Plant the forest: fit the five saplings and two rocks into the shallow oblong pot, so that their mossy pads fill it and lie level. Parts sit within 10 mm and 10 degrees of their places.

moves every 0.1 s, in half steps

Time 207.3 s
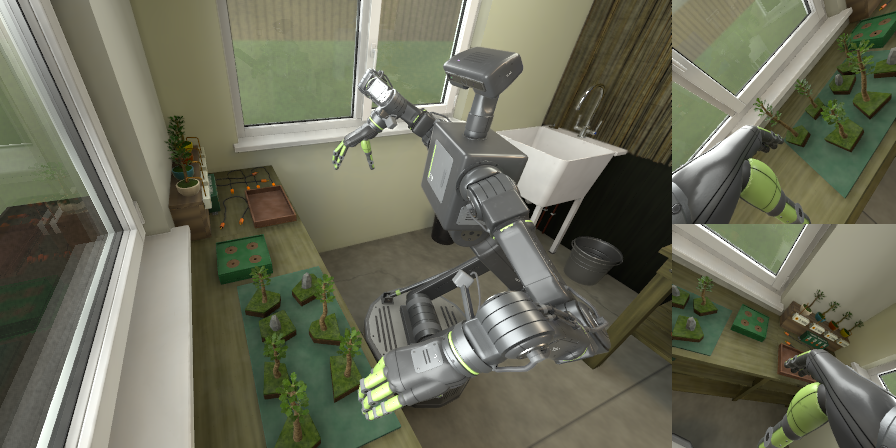C535 R518603483500600500400500499096t515488623i521606624m504606625r487607622l472604602e536555560 L531624313500600500600500501096t515512623i521394624m504394625r487393622l472396602e612615337

R501498502 L501498502
hold
Li501500500r500511501l500502501
R499500503 Li502500500m501500500r500542494l502524507
Lm502500500r502564467l506554496
Li502500500r503553448l507562468
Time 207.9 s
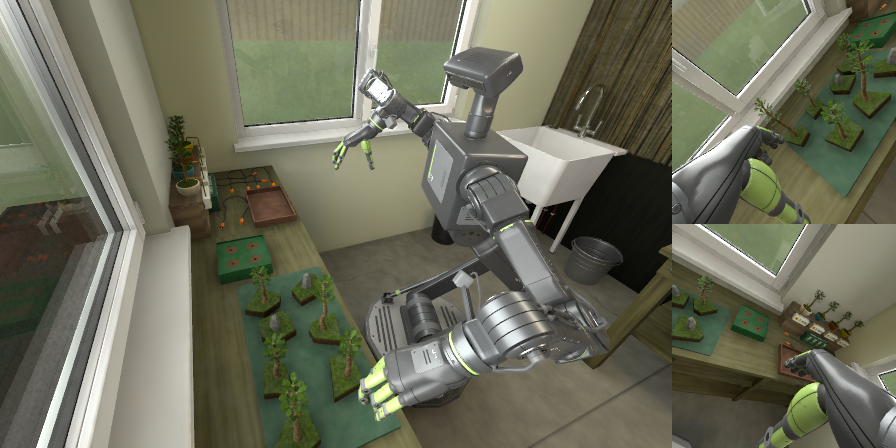C535 R518603483500600500400500499096t515488623i521606624m504606625r487607622l472604602e536555560 L531624313500600500600500501096t515512623i523395624m505394625r488435615l474421609e612615337

Lr502525452l504540454
Ll502513464
hold
Lt500499500i500501500m500501500r500500497l501499493
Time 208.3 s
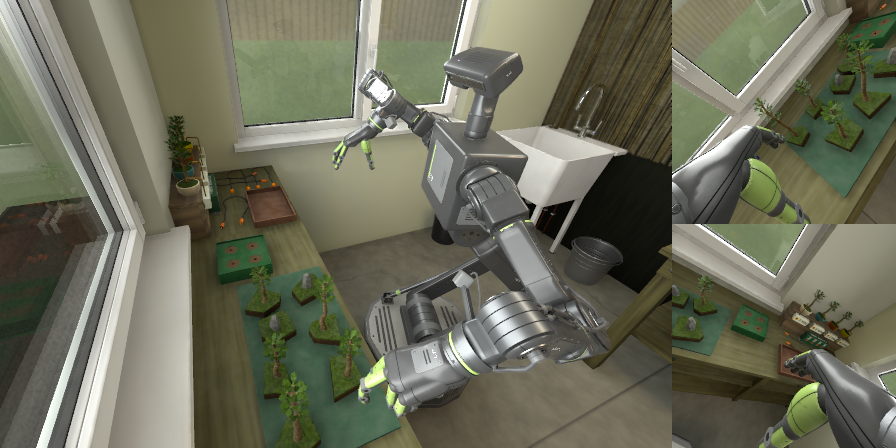C535 R518603483500600500400500499096t515488623i521606624m504606625r487607622l472604602e536555560 L531624313500600500600500501096t515512623i524395624m506394625r490460567l478461564e612615337

R499498512500502500500 L496496502502498499500t500488501i500515501m500512500
R497498524500506500500 L493496499504494500500
R494498548500512500500 L487500498507488501500t500485501i500513500m500512500
R492498570500516500500 L483504493513482502500t500487500i500511500m500512500
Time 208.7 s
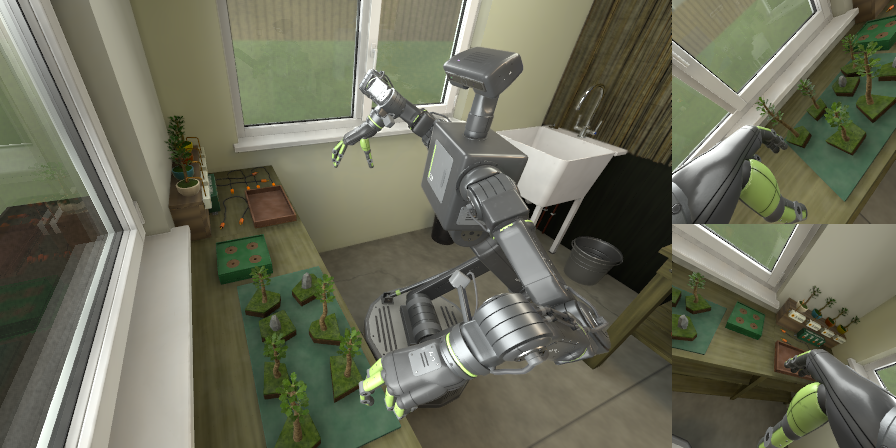C535 R517603489500600500400500504096t515488623i521606624m504606625r487607622l472604602e538556565 L529624312500600504600500506078t515500624i524410625m506406625r490460566l479460559e611614336

R491496589500520500500 L476508488517476502500t500486500i500512500m500512500
R488494597500522500500 L470516486517472502500t500487500i500512500m500512500
R487494602500524500500 L468522483518472504500t500488500i500512500m500512500
R484496602500524500500e564530561 L467528481519472506500t500490500i500512500m501512500
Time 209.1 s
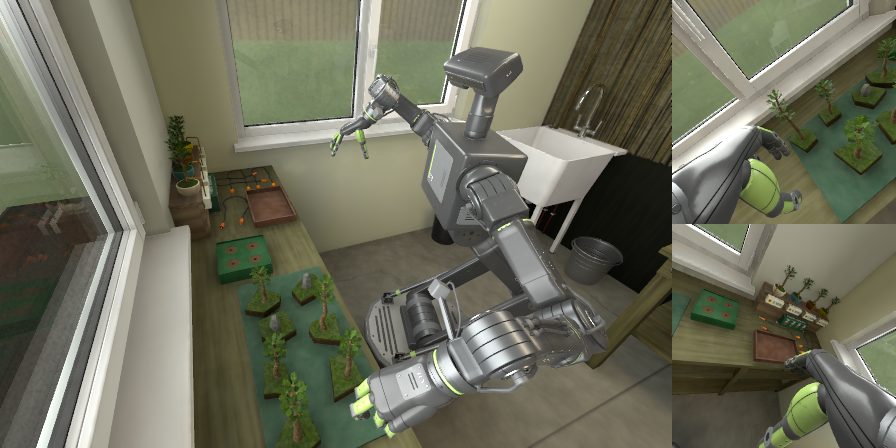C535 R515602509500600500402500520096t515488623i521606624m504606625r487607622l472604602e550563579 L523627310496598517597500525047t515484624i524424625m506420625r490460566l479461559e609613336

R485496603500524500500e568530555 L465532480517472507500t500491500i500505500m501512500
R487496602500522500500 L463536481518472508500t500496500i500505500m500505500
R487498602500518500500 L461536482516472509500t500498500m500504500
R487502602502514499500 L459538483516470509500t500501500i500501500m500501500
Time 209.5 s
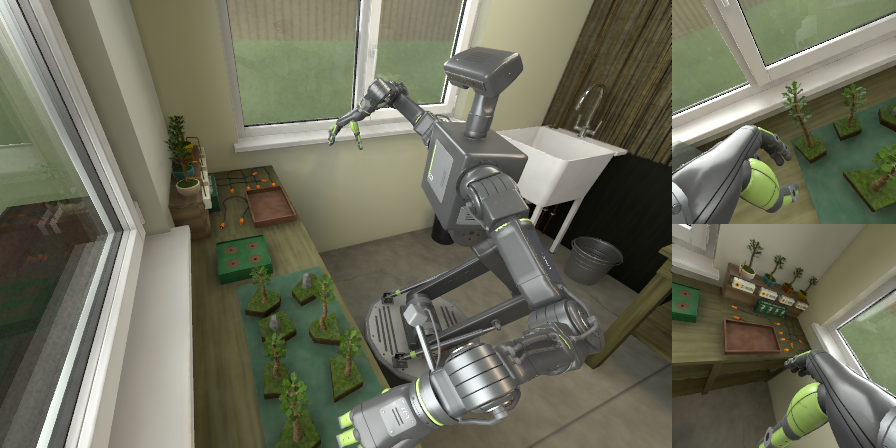C535 R512602531500600499406500535096t515488623i521606624m504606625r487607622l472604602e565571591 L515635306486595529590500544031t515477624i524432626m506430625r490460566l479461559e607613335

R486502598502512499500 L458538486516472509500t500493499i499504499m500505499r500500499
R489500590500508500500 L459540488516472512500t500499500i500501500m500501500r500500501
R491500573500504500500 L459540490514472513500t501492498i500504499m500504498r500500499l500500499e492508502
R495500550 L460542497514472513500t500501500i500499500m500499500r500500501l500501500
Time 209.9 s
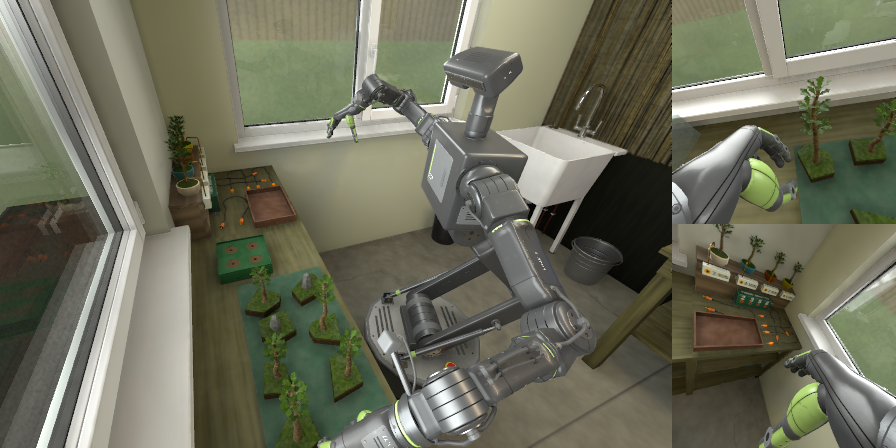C535 R510602550501600499409501541096t515488623i521606624m504606625r487607622l472604602e577579596 L505644303472589536578500562025t515473624i524434625m506433625r490460566l479460559e604615335

R496500527501502502500 L462540502512472514500
R497498511 L469538505511474512500
L476528506508482511500
L484520508506488508500
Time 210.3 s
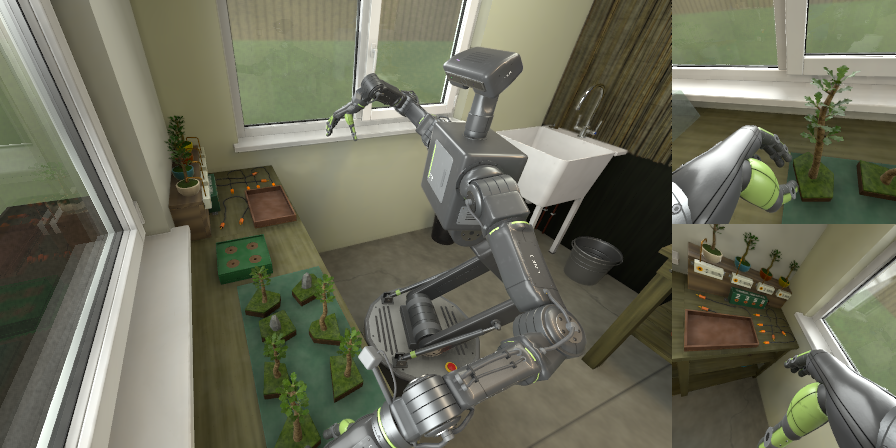C535 R509602553500600500409500542096t515488623i521606624m504606625r487607622l472604602e579580597 L497652304457582537566500575026t515474624i523433625m506433625r490460566l478461559e603619337

L492510506502492504500
hold
L499498503500500500500
hold
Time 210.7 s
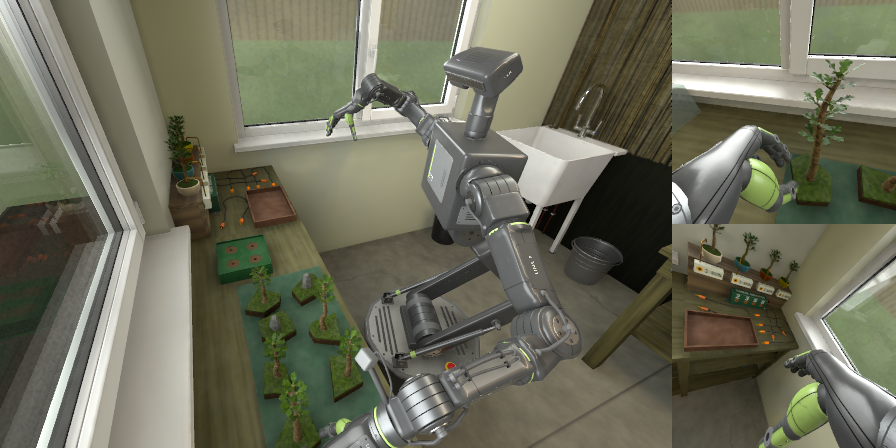C535 R509602553500600500409500542096t515488623i521606624m504606625r487607622l472604602e579580597 L496653304455581537563500578026t515474624i523433625m506433625r490460566l478461559e603620338

L500498500
hold
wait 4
L499496503
hold
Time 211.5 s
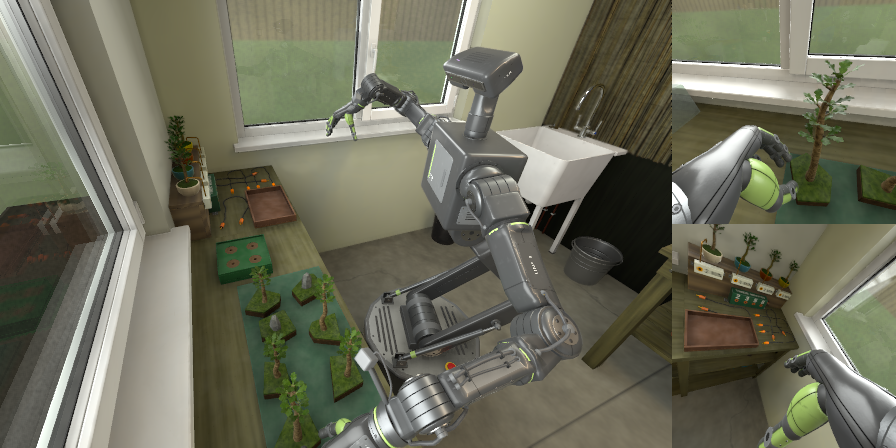C535 R509602553500600500409500542096t515488623i521606624m504606625r487607622l472604602e579580597 L496653304455581537563500577026t515474624i523433625m506433625r490460566l478461559e602620338

hold
L499498503
L492504511
L481510519501500502500
L471514527
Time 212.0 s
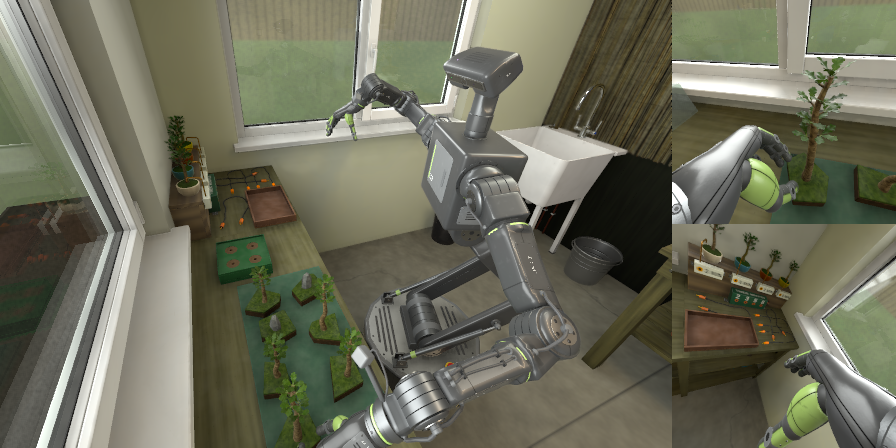C535 R509602553500600500409500542096t515488623i521606624m504606625r487607622l472604602e579580597 L494654306454581537563500577026t515474624i523433625m506433625r490460566l478461559e601621338

L468516529e482500500
L472514524
L480510518
L490506510
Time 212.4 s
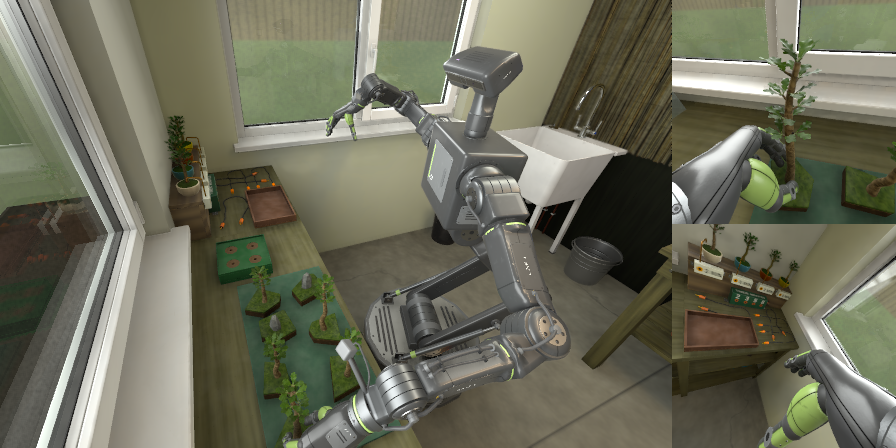C535 R509602553500600500409500542096t515488623i521606624m504606625r487607622l472604602e579580597 L488658311454581537563500577026t515474624i523433625m506433625r490460566l478461559e598622338

hold
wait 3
Lt500496500i500503500m500504500
hold
Li500503500m500504500
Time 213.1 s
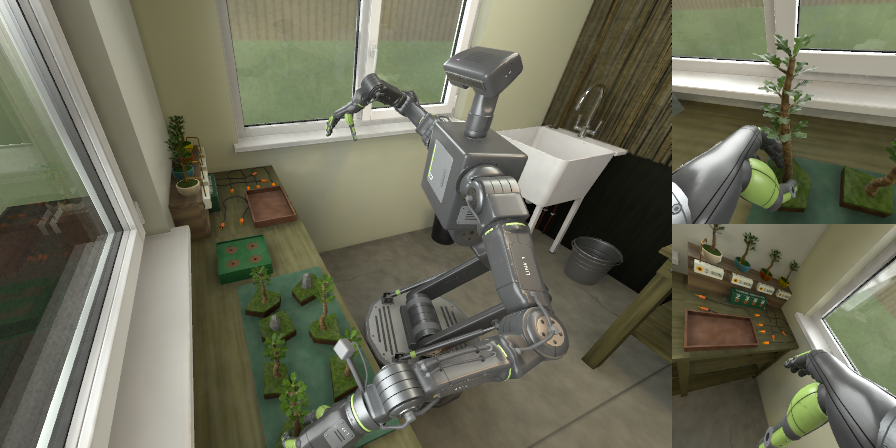C535 R509602553500600500409500542096t515488623i521606624m504606625r487607622l472604602e579580597 L488658312454581537563500578022t515472624i523435625m506435625r490460566l478461559e597622338

Lt500497500i500504500m500504500
Lt500497500m500504500
Li500504500m500504500
Lt500497500i500504500m500505500
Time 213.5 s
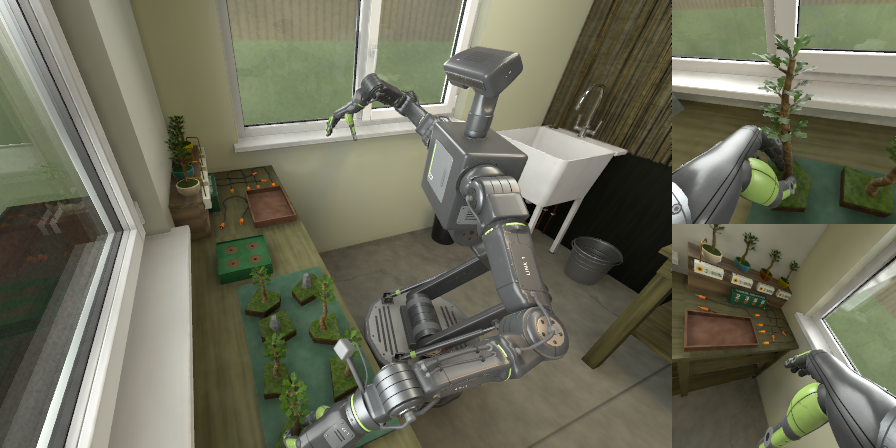C535 R509602553500600500409500542096t515488623i521606624m504606625r487607622l472604602e579580597 L488658312454581537563500578014t515468624i523439625m506440625r490460566l478461559e597622338

Lt500497500i500504500m500505500
Lt500497500i500504500m500505500
Lt500501500i500504500m500499500
Lt500499500i501500500m500501500
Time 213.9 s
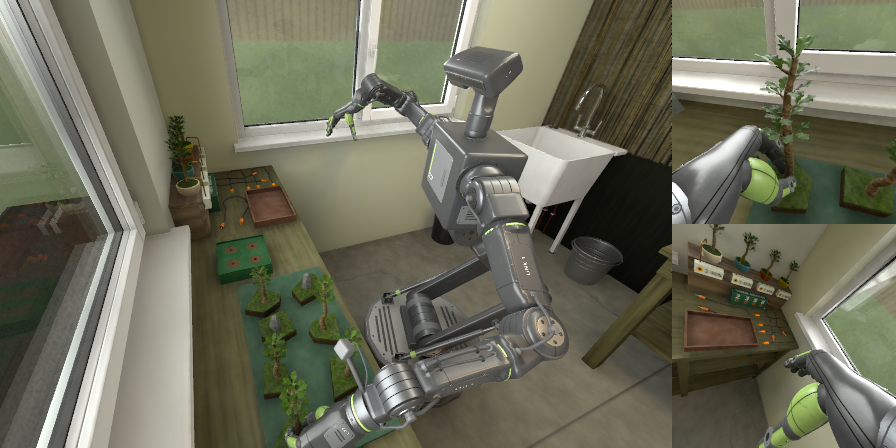C535 R509602553500600500409500542096t515488623i521606624m504606625r487607622l472604602e579580597 L488658312454581537563500578010t515467624i524443625m507443626r490460566l478461559e597622338

Lt500493498i500502499m500503498r500500499l501499499
Lt501487496i499503498m499506497r500500497l501500497
Lt501490497m499505498
L500496500t501490497i499504499m499506498r500500497l501500497
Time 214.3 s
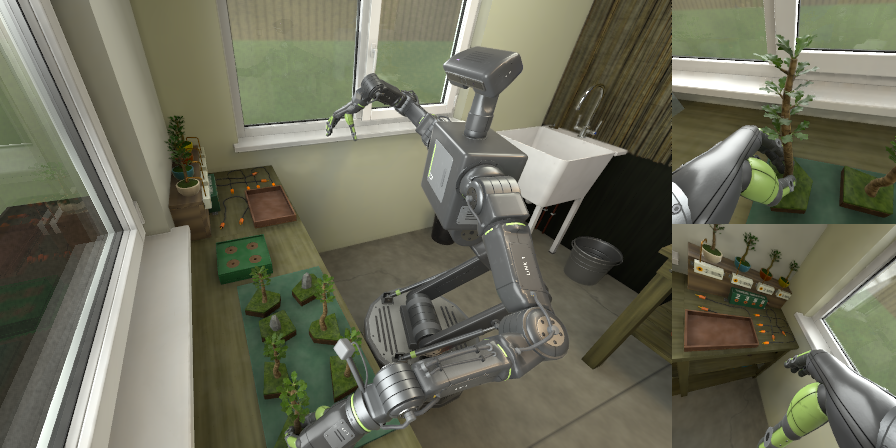C535 R509602553500600500409500542096t515488623i521606624m504606625r487607622l472604602e579580597 L488658312454581537563500577008t515466624i524443625m506443625r490460564l479461557e597622338

L500484500r500500497l501499497
L500464500
L498436501r500500497l500500498
L498412501t501492498i499505498m500504498r500499497l500500498
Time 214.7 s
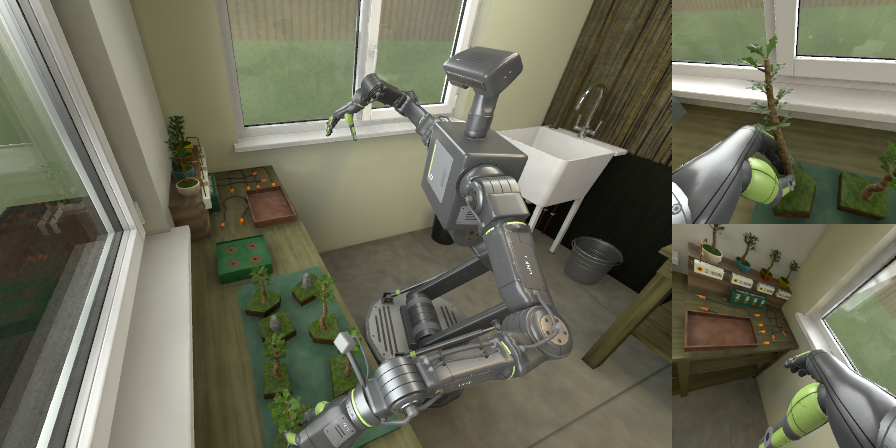C535 R509602553500600500409500542096t515488623i521606624m504606625r487607622l472604602e579580597 L488651312454581537563500578007t515465624i524443625m506444625r490460561l479460554e598619337

L499396503t501490497m500505497l500500498
R501500502 L501392502500498500500t501489496i499506497m500506497r500499497l500499498
L500392500t502487496
L498394501r500499498
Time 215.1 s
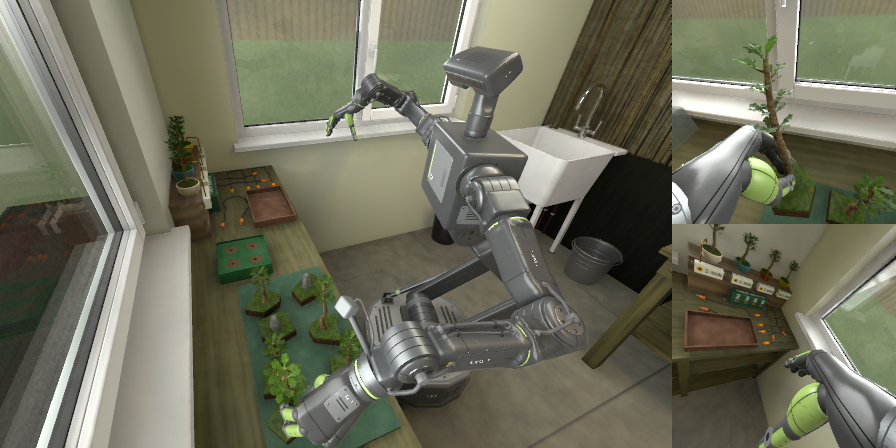C535 R509602553500600500409500542096t515488623i521606624m504606625r487607622l472604602e579580597 L488629312454581537563500578006t515465624i524443625m506444625r490459557l479460552e597609334

L498396501i498506498l500499499e493442488
L501406502m500507497r500499499e494442489
L501430502e496452493
L500454500t501488496i499507498r499498499l500499500
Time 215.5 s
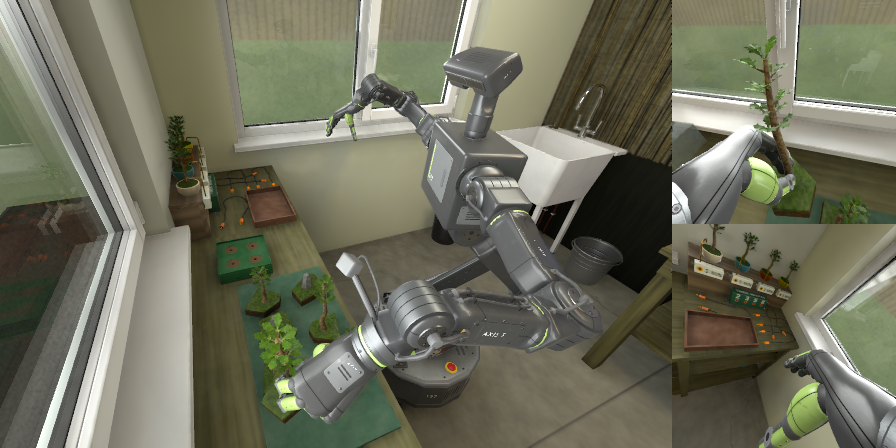C535 R509602553500600500409500542096t515488623i521606624m504606625r487607622l472604602e579580597 L488611312454581537563500578007t515465624i523443625m506444625r490458556l478459551e595597331

L500478500
hold
L501498502
hold
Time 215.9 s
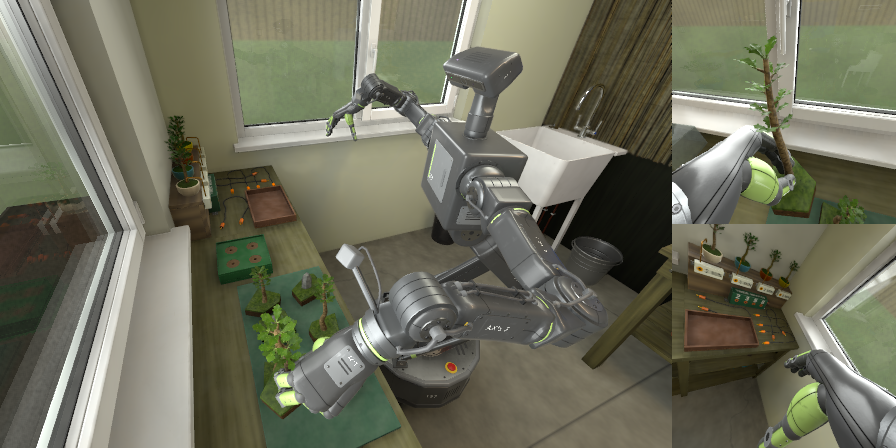C535 R509602553500600500409500542096t515488623i521606624m504606625r487607622l472604602e579580597 L488608312454581537563500578006t515465624i524443625m506444625r490457556l478458551e595595331

B501499500
B506495500
B517486500
B529476500
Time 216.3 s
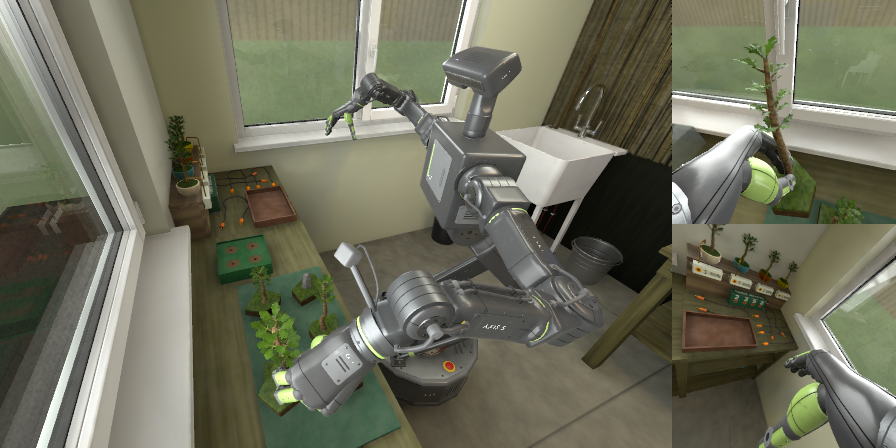C535 R508601554499600500409499541096t515488623i521606624m504606625r487607622l472604602e576580600 L486608313454580537563500578006t515465624i524443625m506444625r490457556l478458551e592595334

B538469500
B542464500
B543464500
B540466500
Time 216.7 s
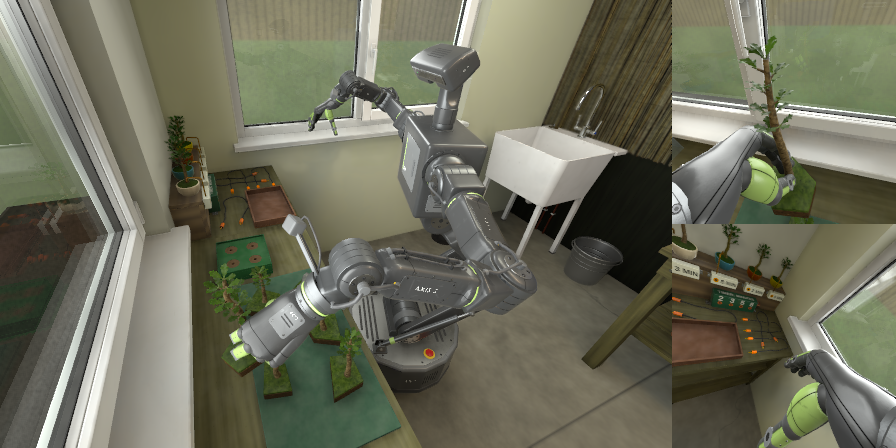C535 R488603571500600499409501542096t515488623i521606624m504606625r487607622l472604602e558580614 L466608329455581537563500578006t515465624i524443625m506444625r490457556l478458551e574595348

B534472500
B524480500
B512490500
hold
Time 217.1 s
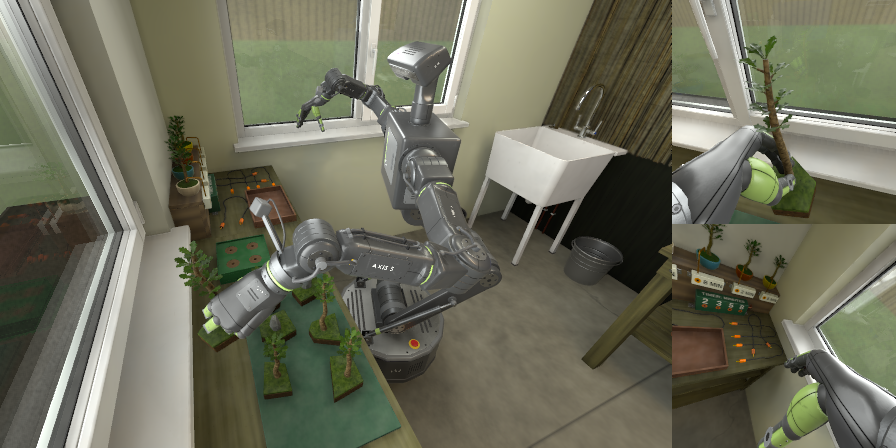C535 R476603580500600499409501542096t515488623i521606624m504606625r487607622l472604602e547580623 L454608339455581537563500578006t515465624i524443625m506444625r490457556l478458551e563596357

hold
hold
hold
hold
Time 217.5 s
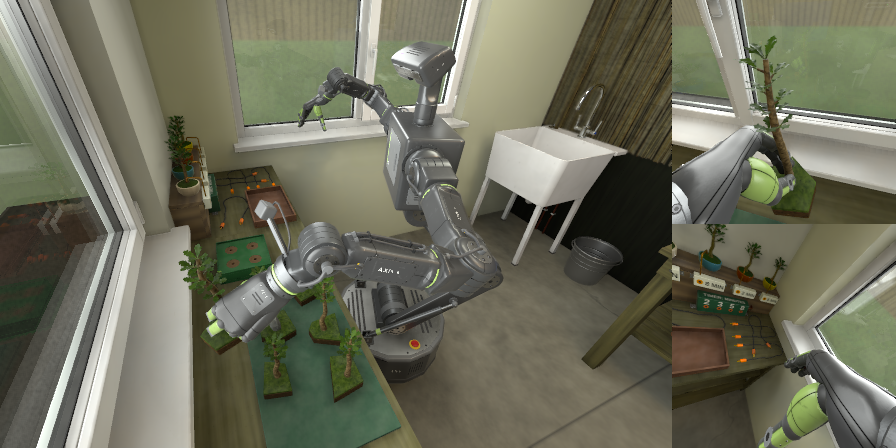C535 R478602578500600500409500542096t515488623i521606624m504606625r487607622l472604602e547580623 L456608337454581537563500578006t515465624i524443625m506444625r490457556l478458551e563595357

hold
Lt503488496i498507497
hold
hold
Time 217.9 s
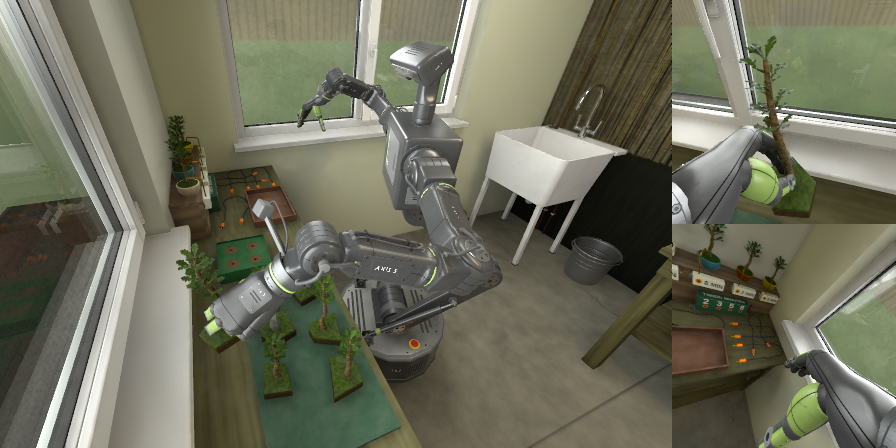C535 R477602579500600500409500542096t515488623i521606624m504606625r487607622l472604602e547580623 L455608338454581537563500578006t516465624i523443625m506444625r490457556l478458551e563595357

L501496502
L501486506498506501500
L506476515496512502500
L516466539494520501500
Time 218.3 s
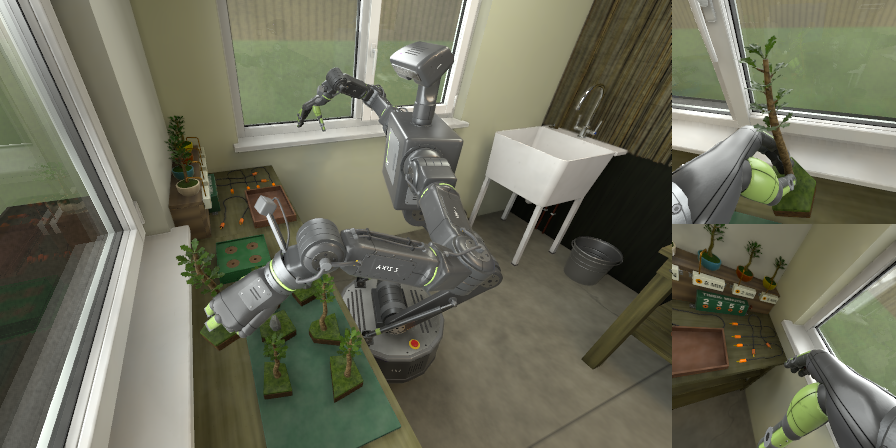C535 R477602579500600500409500542096t515488623i521606624m504606625r487607622l472604602e547580623 L456606339455581538566501575006t516465624i523443625m506444625r490457556l478458551e563595357

L527466563494526501500
L535474583495528503500
L540486592495528503500
L540498596495524503500
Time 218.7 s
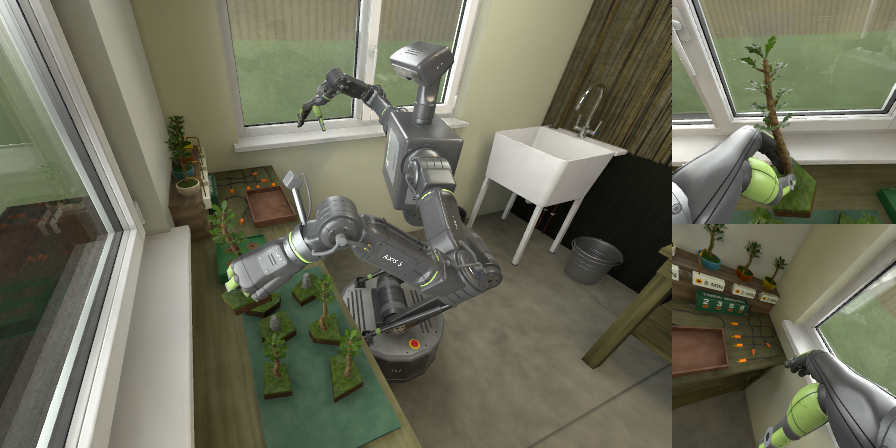C535 R477602579500600500409500542096t515488623i521606624m504606625r487607622l472604602e547580623 L463601355462582542579506561006t516465624i523443625m506444625r490457556l478458551e563607359

L537508600495522503500t501488496
L531518601496520502500e515546515
L526522600496520502500
L519528599496516502500
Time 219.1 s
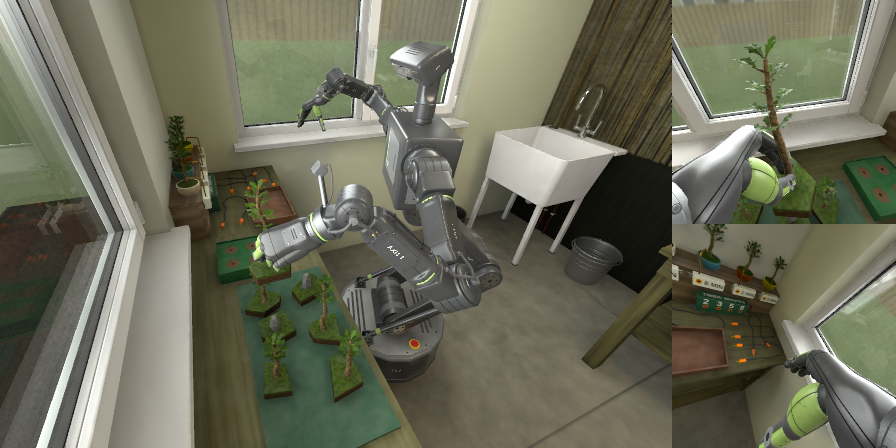C535 R477602579500600500409500542096t515488623i521606624m504606625r487607622l472604602e547580623 L471605376466583544587510548006t516465624i523443625m506444625r490457556l478458551e566617362

L512532600499514503500
L505534599499512503500
L501534599498510501500
L495534600498510501500
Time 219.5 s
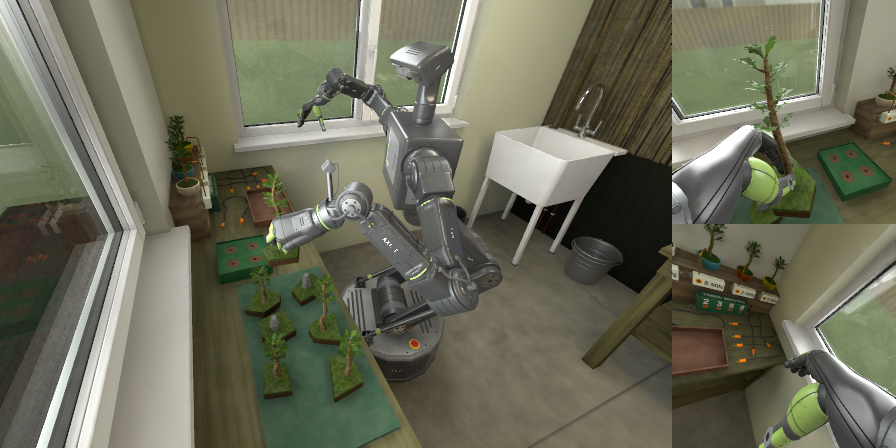C535 R477602579500600500409500542096t515488623i521606624m504606625r487607622l472604602e547580623 L472613398469584545591512540006t516465624i523443625m506444625r490457556l478458551e567622364

L491532598498508501500e487478489
L485532596501506502500
L483532595501506502500
L482528585
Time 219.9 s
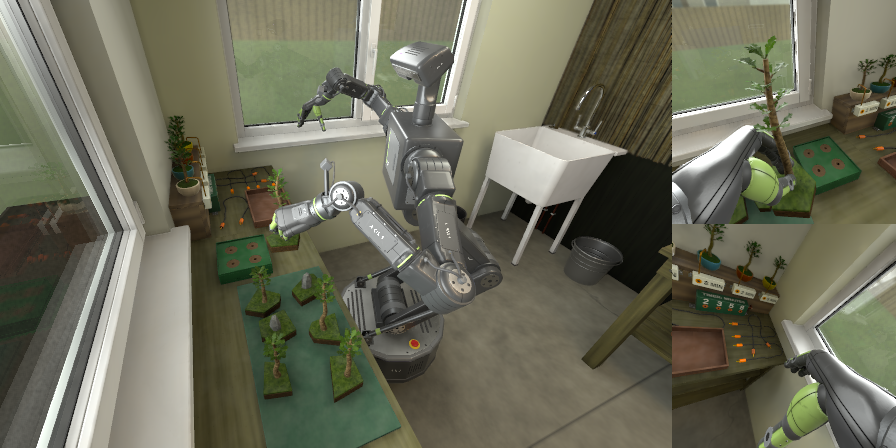C535 R477602579500600500409500542096t515488623i521606624m504606625r487607622l472604602e547580623 L470620419471584546593513535006t516465624i523443625m506444625r490457556l478458551e561616362

L481524578498504501500
L479524579
L476524583500504500500
L473526589
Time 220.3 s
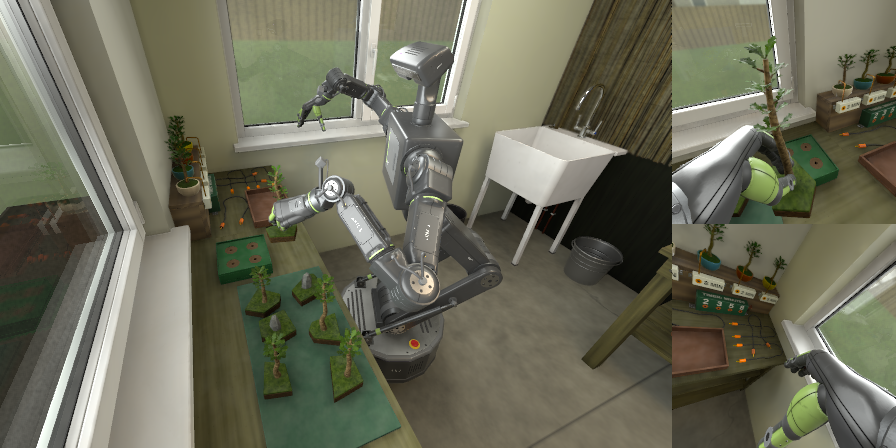C535 R477602579500600500409500542096t515488623i521606624m504606625r487607622l472604602e547580623 L465626437472584546594514533006t516465624i523443625m506444625r490457556l478458551e545624368

L469526596500502500500
L469524598499502503500
L468524597499502503500
L468522594500502500500
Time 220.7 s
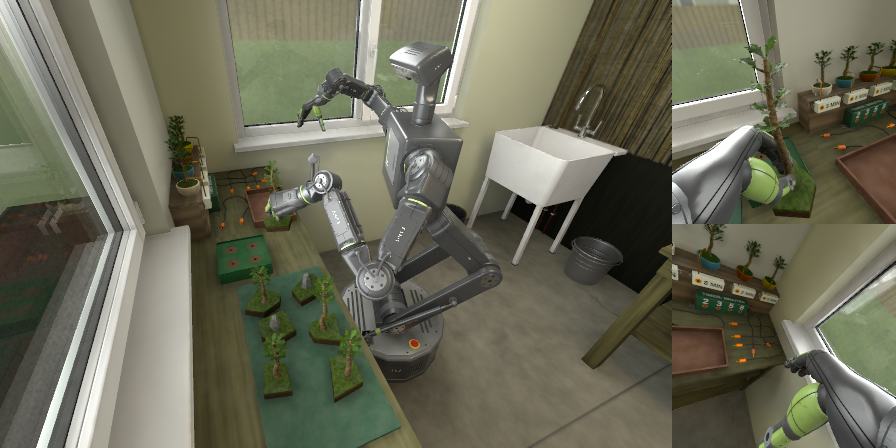C535 R477602579500600500409500542096t515488623i521606624m504606625r487607622l472604602e547580623 L458632458472584546594515531006t516465624i523443625m506444625r490457556l478458551e527636386

L467522595500502500500
L465520596
L464520594501502502500
L463518592e458506579
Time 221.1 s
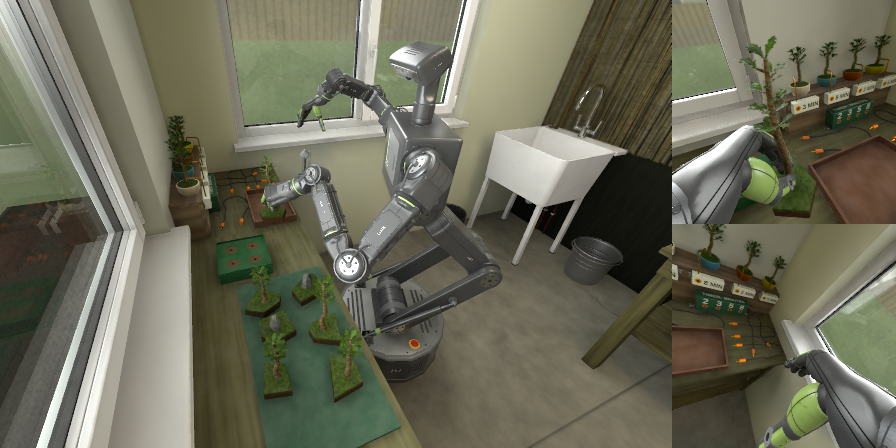C535 R477602579500600500409500542096t515488623i521606624m504606625r487607622l472604602e547580623 L450637479472584547594514530006t516465624i523443625m506444625r490457556l478458551e516642405

L463518592e462500577
L463516592498502501500
L462516590
L462516590501500502500
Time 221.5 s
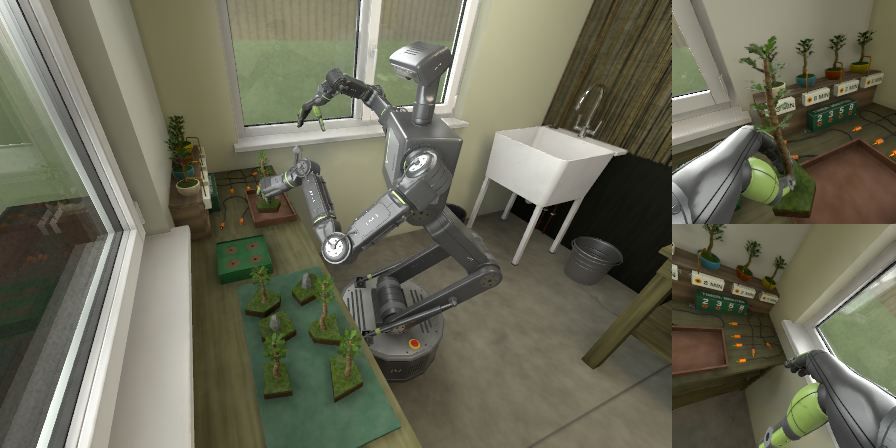C535 R477602579500600500409500542096t515488623i521606624m504606625r487607622l472604602e547580623 L441641500473585546595515528006t516465624i523443625m506444625r490457556l478458551e508641423

L460516591t500489496m499507496
L458514591501500502500e478478582
L459514590e472462571
L462514582501502502500e465446557
